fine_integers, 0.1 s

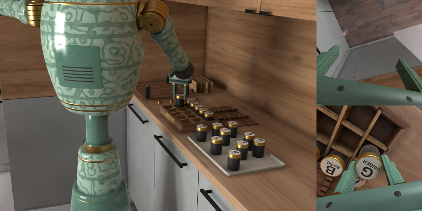R 479 -285 96, -1 -1 -100, 26 97 -1, 47. L 426 369 364, 0 0 -100, 0 100 0, 110. Base. Camera -1504 -577 674, 93 19 -30, 21 -98 1
47878,-28479,9638,-4095,-31013,206,4670,42553,36925,36354,-15,31416,-3,11000,0,0,0

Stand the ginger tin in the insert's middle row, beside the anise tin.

47815,-28500,7096,-4106,-31067,201,4065,42538,36938,36362,-16,31412,-4,11000,-1,-1,1
